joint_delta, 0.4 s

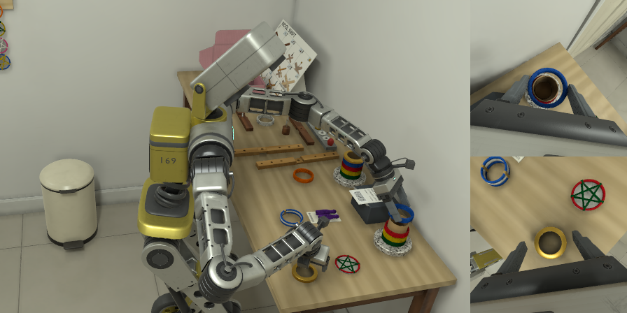R joints 9 75 -23 128 -97 62 -28, 347 -233 830, 19 46 -87, 92 -39 0, 90. L joints 89 0 -95 54 -105 50 27, 645 -84 918, 53 -34 -78, -55 -84 0, 76. Torso joints 356. Base. Camera 16 -1391 1947, 7 83 -55, 100 -2 8

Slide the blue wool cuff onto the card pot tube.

R474477474475461471480500 L466494487480483468498494 B500500500
